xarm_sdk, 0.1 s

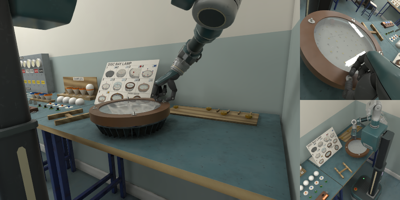R 376 -201 84, -10 -4 -99, -48 87 1, 5, tips 18 33 106, 18 60 108, 7 45 64, -10 41 58, -22 41 52. Base. Camera -248 -545 249, 82 54 -21, 54 -84 -5
arm.set_servo_cartesian([375.6, -200.8, 84.3, 179.2, -5.9, -150.9])
arm.set_gripper_position(42)
arm.move_thumb(17.8, 32.5, 106.4)
arm.move_index(18.3, 59.7, 108.1)
arm.move_middle(6.7, 44.9, 64.1)
arm.move_ring(-9.6, 41.4, 57.5)
arm.move_little(-21.5, 41.0, 52.1)
base.move(0.0, 0.0, 0.0)

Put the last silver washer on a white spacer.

arm.set_servo_cartesian([375.2, -201.6, 80.8, 179.5, -5.9, -150.9])
arm.set_gripper_position(5)
arm.move_thumb(17.5, 36.0, 104.3)
arm.move_index(19.2, 54.6, 105.7)
arm.move_middle(6.7, 45.0, 64.1)
arm.move_ring(-9.8, 40.8, 58.1)
arm.move_little(-20.9, 40.8, 52.1)
base.move(-0.1, 0.0, 0.0)
